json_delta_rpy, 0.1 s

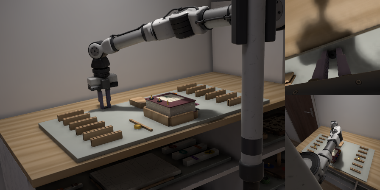R 760 458 27, 0 0 -100, 23 -97 0, 17. Base. Camera -612 524 418, 95 -15 -26, -18 -98 -8

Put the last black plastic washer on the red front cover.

{"arm": {"position": {"x": -0.1, "y": 0.0, "z": 5.2}, "grip": 0.00}}
